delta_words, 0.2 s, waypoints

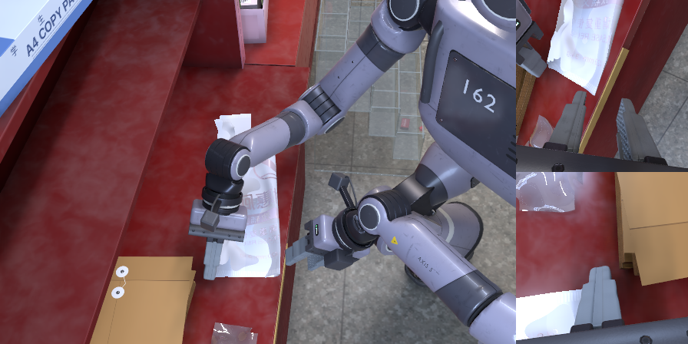R -150 943 563, -22 82 -52, -97 -23 6, 0. L 14 911 561, -58 80 15, 82 57 9, 36. Camera 968, -5 77 64, 100 7 0

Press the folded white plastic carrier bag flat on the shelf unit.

R right 2 up 15 away 4 L right 0
